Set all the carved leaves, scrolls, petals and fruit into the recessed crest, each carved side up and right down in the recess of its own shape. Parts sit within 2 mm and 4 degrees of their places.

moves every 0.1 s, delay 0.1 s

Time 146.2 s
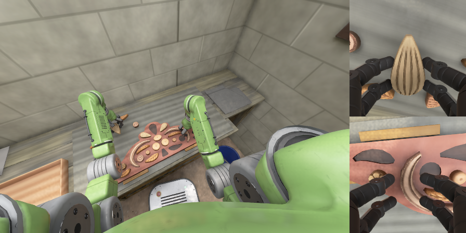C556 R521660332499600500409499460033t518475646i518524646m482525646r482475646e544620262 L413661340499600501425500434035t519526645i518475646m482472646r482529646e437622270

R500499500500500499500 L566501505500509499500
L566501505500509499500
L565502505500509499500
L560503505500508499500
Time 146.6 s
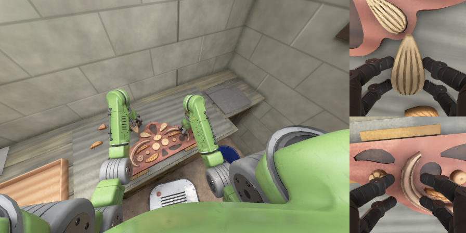C556 R521660332500600500409500459033t518475646i518524646m482525646r482475646e543620262 L442662343499600500416499445035t519526645i518475646m482472646r482529646e447623269

L552503504500507499500
L540503502500505499500
L530502501500504499500
L519502501
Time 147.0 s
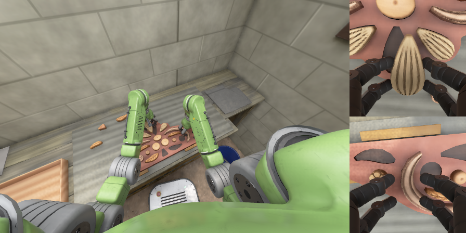C556 R521660332500600500409500459033t518475646i518524646m482525646r482475646e543620262 L461664344499600500412499453035t519526645i518475646m482472646r482529646e453624271

L511501501500502499500
L505500499
hold
hold
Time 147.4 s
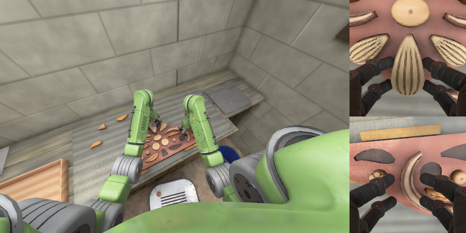C556 R521660332500600500409500460033t518475646i518524646m482525646r482475646e543620262 L464664344500600500411500454035t519526645i518475646m482472646r482529646e454624271

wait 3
L499500499
R499500498 L498500499
hold
R500499499
